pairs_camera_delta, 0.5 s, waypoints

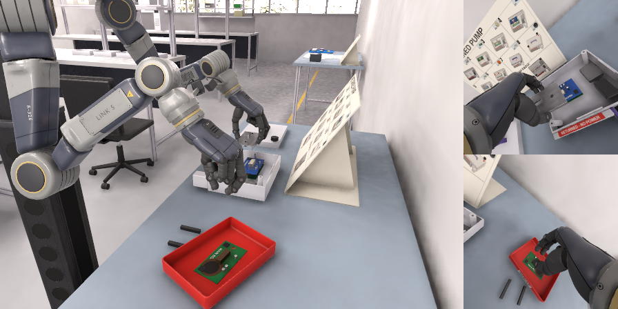R -18 60 613, -1 91 42, 94 14 -30, 16, tips 15 31 124, 24 62 126, 6 62 125, -10 40 66, -22 39 60. L 51 -53 938, -1 91 42, -95 -15 29, 52, tips 15 -14 125, 24 -81 126, 6 -81 126, -10 -42 56, -22 -42 51. Base. Camera 447, 1 -91 -42

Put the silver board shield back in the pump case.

R: position x=+0 y=+0 z=+0 grip=-1 thumb thumb_x=+0 thumb_y=-1 thumb_z=+0 index index_x=+0 index_y=+0 index_z=+0 middle middle_x=+0 middle_y=+0 middle_z=+0 ring ring_x=+0 ring_y=+0 ring_z=+0 little little_x=+0 little_y=+0 little_z=+0 | L: position x=+8 y=+44 z=-24 rotation rx=-0.1 ry=+0.5 rz=-0.2 grip=-14 thumb thumb_x=+0 thumb_y=-12 thumb_z=-1 index index_x=-1 index_y=+6 index_z=-1 middle middle_x=+0 middle_y=+6 middle_z=-1 ring ring_x=+0 ring_y=+0 ring_z=+0 little little_x=+1 little_y=+1 little_z=+0 | base forward=+0 left=+0 turn_left=+0.0
